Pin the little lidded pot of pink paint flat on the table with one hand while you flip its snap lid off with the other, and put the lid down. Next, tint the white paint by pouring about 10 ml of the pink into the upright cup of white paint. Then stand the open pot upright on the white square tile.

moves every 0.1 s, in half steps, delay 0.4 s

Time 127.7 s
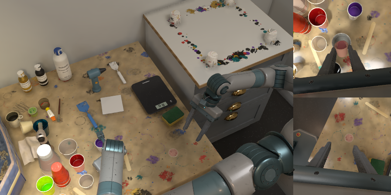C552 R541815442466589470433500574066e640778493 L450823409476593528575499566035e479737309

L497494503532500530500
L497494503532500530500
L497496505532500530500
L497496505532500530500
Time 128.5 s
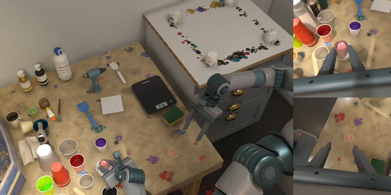C552 R541815443466589470433500574066e640778493 L449823410451567555574500567035e502766292

L497500505529500524500
L499500504521500521500
L501498502514500512500
hold
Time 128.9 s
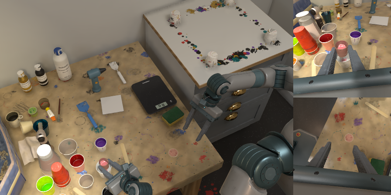C552 R541815443466589470433500574066e640778493 L448823411441545567575500567035e520784289

L502498499503500503500
hold
hold
hold
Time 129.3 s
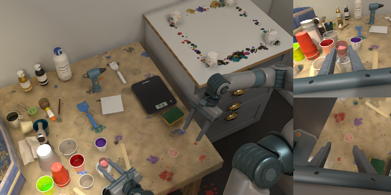C552 R541815443466589470433500574066e640778493 L447823412436529571575500567035e534796292

hold
hold
L503496510
L502494527500502500500
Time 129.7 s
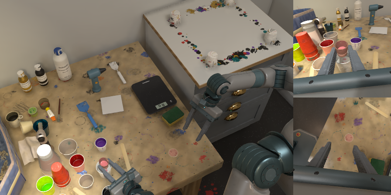C552 R541815443466589470433500574066e639778493 L447823412436528572575500567035e535797292

L502492554500504500500e472514536
L501490577500508500500e458518553
L502488600500510500500
L503488616500510500500
